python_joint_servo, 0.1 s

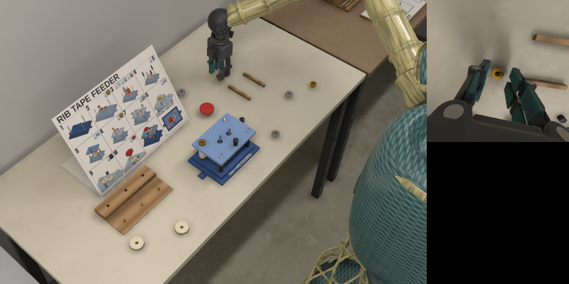R joints 118 45 45 91 -70 -67 -35, 815 -354 46, 0 -1 -100, -94 35 -1, 39. Torso joints 571. Base. Camera 154 985 1486, 28 -56 -78, -89 -46 0
arm.servo_j([2.056, 0.781, 0.783, 1.582, -1.218, -1.163, -0.619])
arm.gripper.move(0.039)
torso.move(0.571)
base.move(0.000, 0.000, 0.000)

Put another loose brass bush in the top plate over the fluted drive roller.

arm.servo_j([2.044, 0.776, 0.776, 1.582, -1.223, -1.144, -0.615])
arm.gripper.move(0.042)
